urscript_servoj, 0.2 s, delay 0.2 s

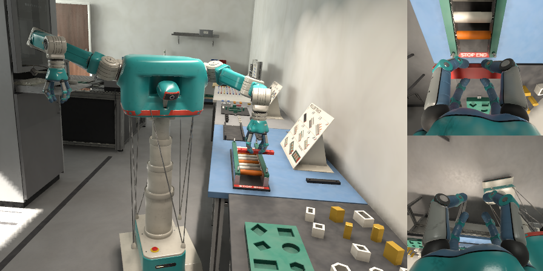R joints 66 117 -60 122 112 -86 -101, 303 -481 303, 1 -1 -100, -57 82 -1, 42, tips 0 -28 123, 28 0 123, 0 27 123, -28 0 123. L joints 76 34 -57 46 -105 92 139, 620 266 160, 1 0 -100, -42 91 0, 34, tips 0 24 122, 24 0 122, 0 -23 122, -23 0 122. Torso joints 482. Base. Camera 1729 -327 559, -91 30 -27, 30 95 6
servoj([1.1561, 2.0348, -1.0432, 2.1208, 1.9493, -1.4972, -1.7657]) # right
rq_move(171) # right
set_thumb([0.000, -0.028, 0.123]) # right
set_index([0.028, 0.000, 0.123]) # right
set_middle([0.000, 0.027, 0.123]) # right
set_ring([-0.028, 0.000, 0.123]) # right
servoj([1.3238, 0.5901, -1.0031, 0.7972, -1.8250, 1.5975, 2.4229]) # left
rq_move(187) # left
set_thumb([0.000, 0.024, 0.122]) # left
set_index([0.024, 0.000, 0.122]) # left
set_middle([0.000, -0.023, 0.122]) # left
set_ring([-0.023, 0.000, 0.122]) # left
set_torso([0.482])
set_base([0.000, 0.000, 0.0000])

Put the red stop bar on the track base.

rq_move(170) # right
set_thumb([0.000, -0.027, 0.123]) # right
set_ring([-0.027, 0.000, 0.123]) # right
servoj([1.2725, 0.5512, -1.0233, 0.7458, -1.8446, 1.5189, 2.3979]) # left
rq_move(217) # left
set_thumb([0.000, 0.005, 0.112]) # left
set_index([-0.007, 0.001, 0.103]) # left
set_middle([0.002, 0.006, 0.104]) # left
set_ring([0.005, 0.001, 0.105]) # left
set_base([0.000, 0.000, -0.0002])
